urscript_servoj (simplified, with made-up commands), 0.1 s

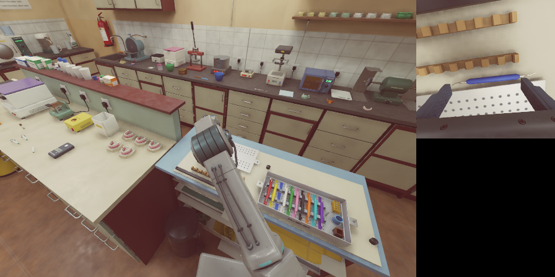R joints -42 58 -32 69 31 61 29, 642 272 62, -1 0 -100, 36 93 0, 110. Torso joints 553. Base. Camera 8 166 724, 75 14 -64, 18 -98 0
servoj([-0.7328, 1.0139, -0.5622, 1.2077, 0.5419, 1.0725, 0.4986])
rq_move(0)
set_torso([0.553])
set_base([0.000, 0.000, 0.0000])

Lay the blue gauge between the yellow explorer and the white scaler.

servoj([-0.7293, 1.0439, -0.5502, 1.1578, 0.5369, 1.0762, 0.4913])
set_base([0.000, 0.000, -0.0006])
